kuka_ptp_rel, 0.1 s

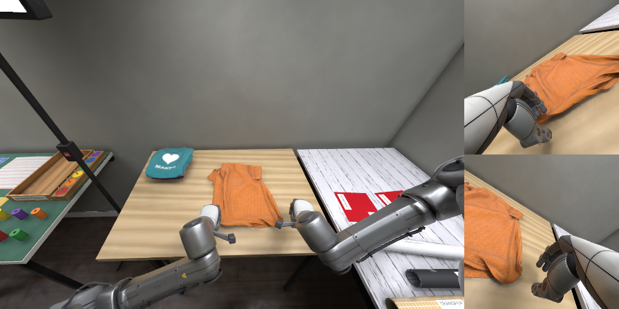R joints 65 62 -120 137 1 -88 136, 472 -253 58, 13 -4 -99, 94 -32 13, 32, tips 15 27 134, 25 75 136, 7 75 135, -11 75 131. L joints 17 24 -63 127 -12 -93 69, 459 47 49, 9 -7 -99, -100 2 -9, 32, tips 15 -27 135, 25 -75 135, 6 -74 135, -12 -75 131. Torso joints 748. Base. Camera 139 -4 676, 76 -2 -65, -3 -100 0

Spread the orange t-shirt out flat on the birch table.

R: PTP_REL {A1 0.87, A2 1.69, A3 -0.18, A4 0.43, A5 -0.13, A6 2.28, A7 -1.76}
R: GRIP(31.8)
L: PTP_REL {A1 0.44, A2 0.64, A3 0.48, A4 0.98, A5 0.99, A6 -0.33, A7 -0.96}
L: GRIP(31.6)
